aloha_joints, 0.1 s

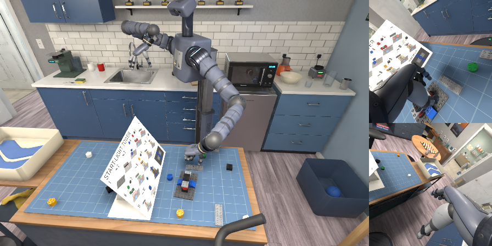R joints 112 16 -79 126 82 -104 107, 373 11 447, 0 0 -100, 100 0 0, 96, tips 15 -12 123, 21 106 124, 4 106 125, -13 107 122, -28 104 102. L joints -31 52 39 80 95 -87 -92, 281 574 105, 0 1 -100, -52 85 1, 29, tips 15 -16 124, 15 -77 126, 6 -43 74, -10 -40 66, -21 -40 60. Torso joints 904. Base. Camera 599 1169 819, -33 -75 -57, -91 41 -1
[-0.541, 0.910, 0.685, 1.397, 1.656, -1.514, -1.612, 0.30, 0.015, -0.016, 0.124, 0.015, -0.077, 0.126, 0.006, -0.043, 0.074, -0.010, -0.040, 0.066, -0.021, -0.040, 0.060, 1.952, 0.285, -1.381, 2.198, 1.428, -1.808, 1.872, 1.00, 0.015, -0.012, 0.123, 0.021, 0.106, 0.124, 0.004, 0.106, 0.125, -0.013, 0.107, 0.122, -0.028, 0.104, 0.102, 0.904, 0.000, 0.000, 0.000]

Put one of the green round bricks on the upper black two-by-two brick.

[-0.658, 0.859, 0.693, 1.515, 1.659, -1.599, -1.803, 0.31, 0.015, -0.016, 0.124, 0.014, -0.078, 0.126, 0.006, -0.044, 0.073, -0.010, -0.040, 0.066, -0.021, -0.040, 0.059, 1.953, 0.286, -1.380, 2.198, 1.429, -1.808, 1.871, 1.00, 0.015, -0.012, 0.123, 0.021, 0.106, 0.124, 0.004, 0.106, 0.125, -0.013, 0.107, 0.122, -0.028, 0.104, 0.102, 0.904, 0.000, 0.000, 0.000]
